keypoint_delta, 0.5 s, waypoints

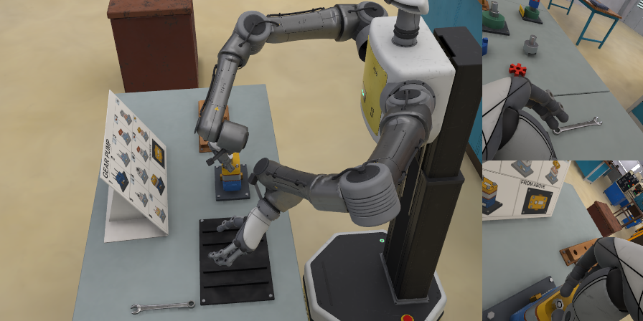R -88 1162 1293, 17 98 12, -53 -1 85, 7, tips 17 34 123, 18 69 124, 7 47 77, -11 44 68. L -97 1122 949, -78 59 23, 13 -21 97, 68, tips 12 -9 134, 26 -93 135, 7 -93 135, -11 -44 71. Base. Camera 1279, -2 66 75, 100 3 0

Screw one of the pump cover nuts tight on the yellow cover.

R526502490451500547441500493t501506500i501494499m499500503r500500503 L499500501501499504500501495t500500500i500500500m500499500r500500499 B500500500
